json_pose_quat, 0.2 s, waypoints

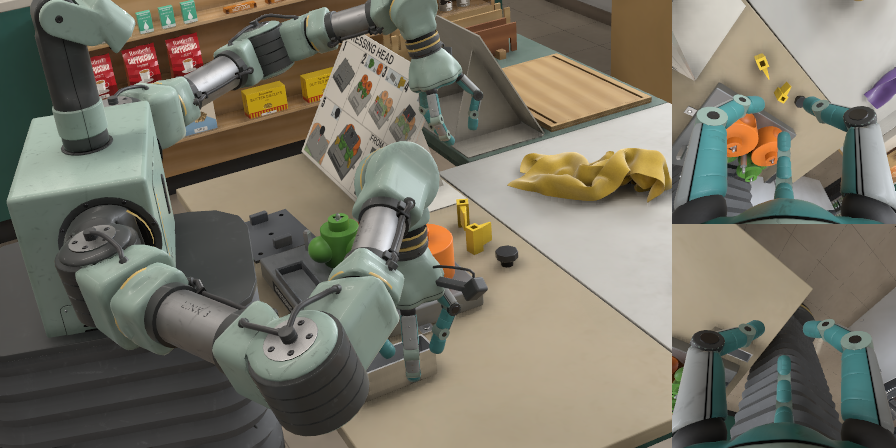R 388 -280 211, 0 0 -100, -94 -34 0, 51, tips 0 -33 146, 28 17 146, -29 17 147. L 602 349 209, 22 -17 -96, 97 3 22, 51, tips 0 33 146, 29 -17 147, -29 -17 147. Base. Camera 231 -1276 950, 8 88 -48, 98 -15 -12
{"right": {"position": [0.388, -0.280, 0.211], "rotation": [0.002, 0.819, -0.574, -0.002], "gripper": 0.051, "thumb": [0.000, -0.033, 0.146], "index": [0.028, 0.017, 0.146], "middle": [-0.029, 0.017, 0.147]}, "left": {"position": [0.602, 0.349, 0.209], "rotation": [0.140, 0.697, 0.703, 0.020], "gripper": 0.051, "thumb": [0.000, 0.033, 0.146], "index": [0.029, -0.017, 0.147], "middle": [-0.029, -0.017, 0.147]}, "base": [0.000, 0.000, 0.000]}

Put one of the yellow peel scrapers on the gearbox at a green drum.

{"right": {"rotation": [0.001, 0.816, -0.578, -0.002], "gripper": 0.049}, "left": {"position": [0.612, 0.363, 0.107], "rotation": [0.016, 0.892, 0.451, 0.007]}, "base": [0.000, 0.000, -0.001]}
